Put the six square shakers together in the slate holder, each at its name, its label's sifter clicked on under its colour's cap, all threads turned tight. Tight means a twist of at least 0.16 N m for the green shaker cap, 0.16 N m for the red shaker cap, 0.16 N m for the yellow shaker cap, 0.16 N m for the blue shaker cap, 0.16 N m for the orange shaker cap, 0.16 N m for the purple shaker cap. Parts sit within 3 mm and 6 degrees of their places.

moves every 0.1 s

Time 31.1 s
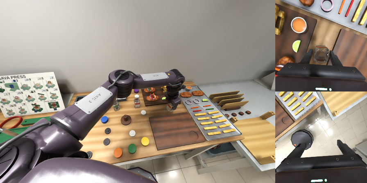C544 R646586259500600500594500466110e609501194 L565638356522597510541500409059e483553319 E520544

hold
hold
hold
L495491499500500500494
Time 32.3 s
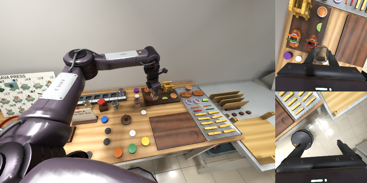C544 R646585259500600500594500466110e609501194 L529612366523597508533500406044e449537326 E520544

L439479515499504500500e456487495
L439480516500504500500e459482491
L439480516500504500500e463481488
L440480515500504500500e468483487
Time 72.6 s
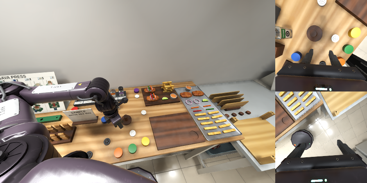C544 R646586259500600500594500466110e610501194 L473628315511599507559499419054e393554302 E520544

L523508492497490503500e533497532
L541514485495481506500e560494550
L542521485495480506500e567495544
L534525487496484505500e554497529
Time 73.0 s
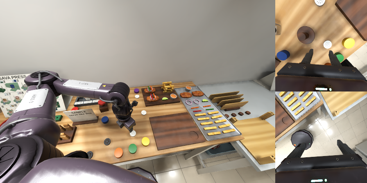C544 R646587259500600500594500466110e610501194 L487635311502600503575500434054e415553319 E520544

L519523491497490502500e535497515
L506518495e516493507
L499510498e507496501
Le503499500
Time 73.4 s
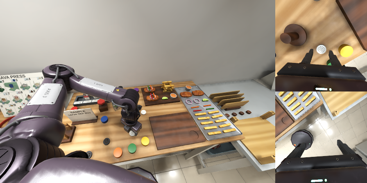C544 R646585259500600500594500466110e609501194 L492642309500600500581500441054e424550323 E520544

L500501500500500500500
hold
hold
hold
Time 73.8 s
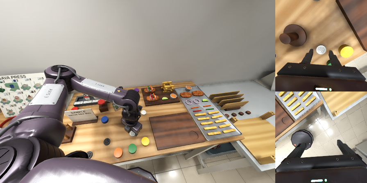C544 R646586259500600500594500466110e609501194 L492643309500600500581500441054e425551323 E520544

L498499499
L498499499
L499502499
L499510499
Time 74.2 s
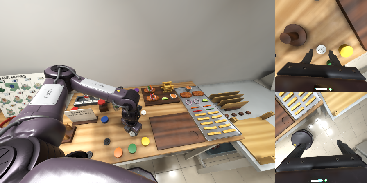C544 R646586259500600500594500466110e610501194 L493643309500600500581500441054e425551324 E520544

L499516498
L498515498
L499511499
L499505500
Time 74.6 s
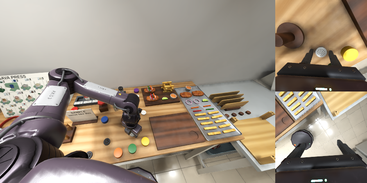C544 R646586259500600500594500466110e609501194 L492649308500600500581500441054e426554323 E520544

hold
hold
L499499499500500500466
hold
hold
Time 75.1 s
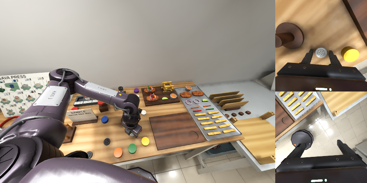C544 R646586259500600500594500466110e609501194 L492650308500600500581500441052e426554324 E520544

hold
hold
hold
hold
L497489501500499499500
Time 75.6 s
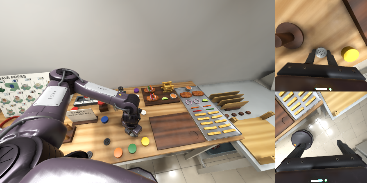C544 R646586259500600500594500466110e609501194 L492650308500600500581500441038e426554324 E520544

L494473503500498499500e492482497
Re501499503 L484462511500495500500e483463493
L471457520500492500500e468458484
L459461528500490500500e456467474
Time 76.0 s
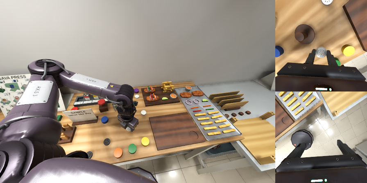C544 R646586259500600500594500466110e609501194 L485635314501600500585500447038e416541319 E520544

L452470533500489500500e455481469
L449479536499488501500e457494469
L448485538500488501500
L447487539500488501500
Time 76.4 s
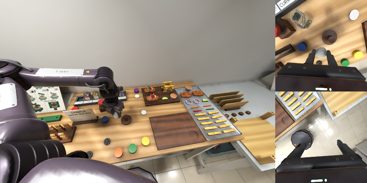C544 R647586259500600500594500466110e610501194 L465624329501600500593499463038e397538305 E520544

L446487539500487501500
L446487539501487501500e484499481
L447488539501487501500e491492487
L447487539501487501500e496488492
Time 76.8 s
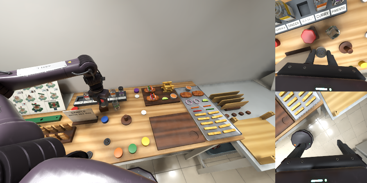C544 R646586259500600500594500466110e610501194 L441619346501600500598499482038e389538296 E520544

L447488539500487501500e501487498
L446487539501488501500e505487503
L446488539501488501500
L447491539501488501500
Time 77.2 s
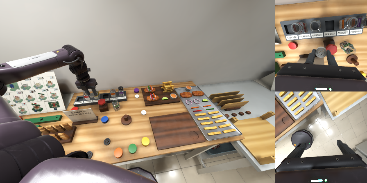C544 R646586259500600500594500466110e610501194 L418614363502600500600498501038e390534296 E520544

L448496538500490502500
L456505533500492502500
L467514526501494501500
L479518516501496501500
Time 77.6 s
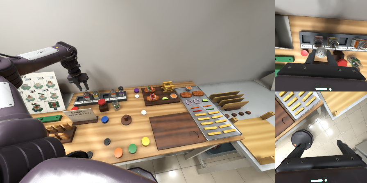C544 R646586259500600500594500466110e610501194 L399616377501600499599499514038e398533304 E520544

L490516507
L497510501
hold
L501500499
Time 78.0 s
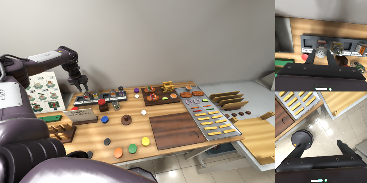C544 R646586259500600500594500466110e610501194 L396621379501600500599499515038e400535306 E520544

hold
hold
hold
hold
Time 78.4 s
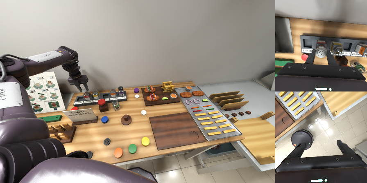C544 R646586259500600500594500466110e610501194 L396621379500600500599500515038e400535307 E520544

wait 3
L501499498
hold
hold
L501502498
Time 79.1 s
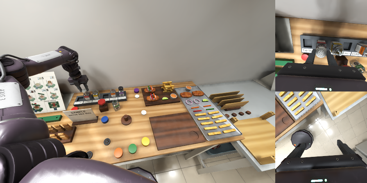C544 R646586259500600500594500466110e610501194 L397621379500600500599500515038e400535306 E520544

L501505498
L500507498
L500507498
L500508498
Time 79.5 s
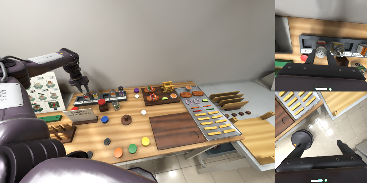C544 R646586259500600500594500466110e610501194 L397624379500600500599500515038e400536307 E520544

L500509499
L500513499e501510503
L499516499
L499516498
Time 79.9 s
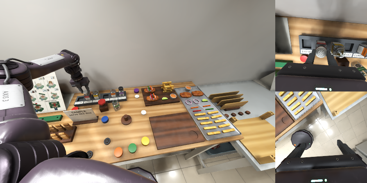C544 R646586259500600500594500466110e610501196 L396625380500600501599500515038e399538309 E520544

L499514498
L499507498
L499500498
L499494498
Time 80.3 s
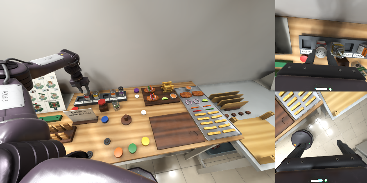C544 R647586259500600500594500466110e610501195 L397625379500600500599500515038e399538307 E520544

L500489498500499500500
L500489497
hold
hold
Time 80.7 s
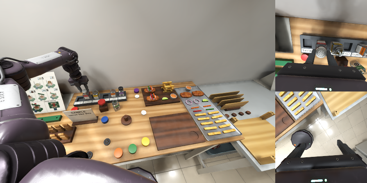C544 R646586259500600500594500466110e610501194 L397622379500600501599500516038e398537306 E520544

hold
hold
hold
hold
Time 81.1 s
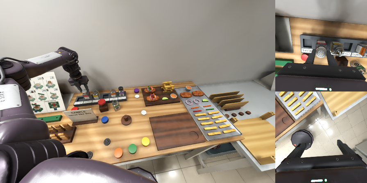C544 R646586259500600500594500466110e610501194 L397622379500600500599500516038e399537306 E520544

L500503498
L500508498
L500508499
L500505499
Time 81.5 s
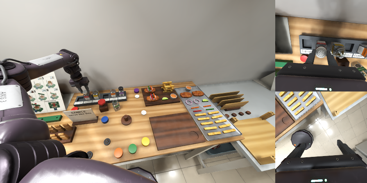C544 R646586259500600500594500466110e610501194 L397625379500600500599500516038e399538306 E520544

L501502498
hold
hold
L500502499
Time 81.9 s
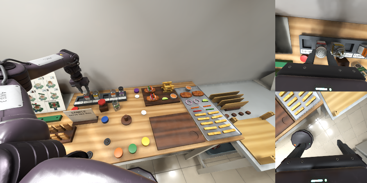C544 R646586259500600500594500466110e610501194 L397625379500600501599500516038e399538307 E520544

hold
L500502499500500499524
hold
hold
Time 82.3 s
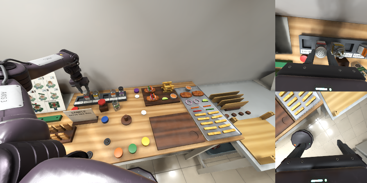C544 R646586259500600500594500466110e610501194 L397625379500600501599500516048e399538307 E520544

hold
hold
hold
L500495497
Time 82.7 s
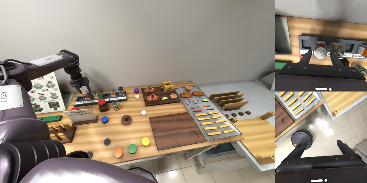C544 R646586259500600500594500466110e610501194 L397626379500600500599499516062e399539306 E520544

L500483498
L503470500500501500500
L514459503501503501500
L527457506503506501500e508480502
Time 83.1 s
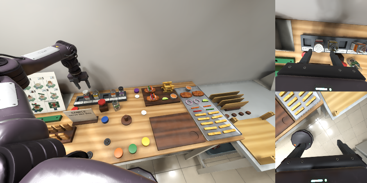C544 R647586259500600500594500466110e610501194 L401612380500600502599500513062e399535306 E520544

L544475510505509501500e510484505
L556497514505511501500e514494510
L561508516506512500500e517498514
L562510517507513499500e518499514
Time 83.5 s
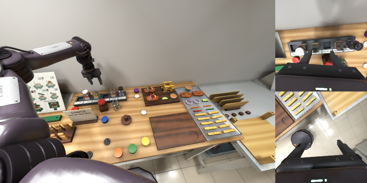C544 R646586259500600500594500466110e610501194 L425610387500599510600500496062e404530309 E520544

L562510517507514499500e521500515
L562510516507514498500e524501517
L562509516507514498500
L563509516508515498500e527510518
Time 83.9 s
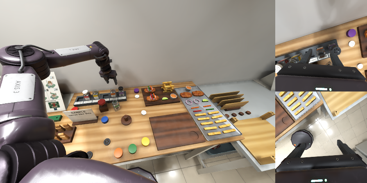C544 R646586259500600500594500466110e610501194 L453615395505598520597500474062e413530315 E520544

L563509516508515497500
L562510517507514497500
L562509517507513497500
L561511515506513496500
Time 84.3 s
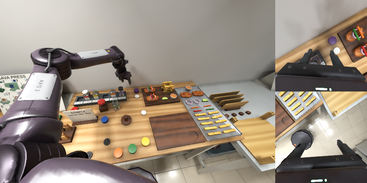C544 R646586259500600500594500466110e609501193 L480619402514595528589500454062e427535322 E520544

L555519514506512496500
L546529511505510497500e538520510
L529535507504508498500e527519506
L513535503503505498500
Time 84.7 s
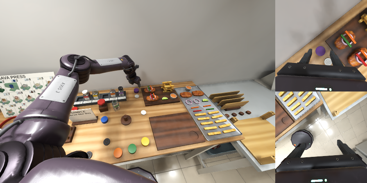C544 R646586258500600500594500466110e609500193 L498632407522593531581500442062e441542326 E520544

L502528501
L498518500501501499500
L498508499
hold
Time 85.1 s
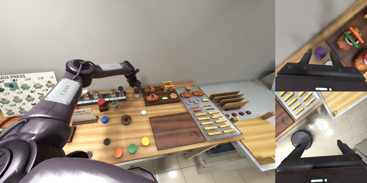C544 R646585258500600500594500466110e609501193 L499639407523592532581500441062e443547327 E520544

hold
hold
hold
L497500499
L496500500
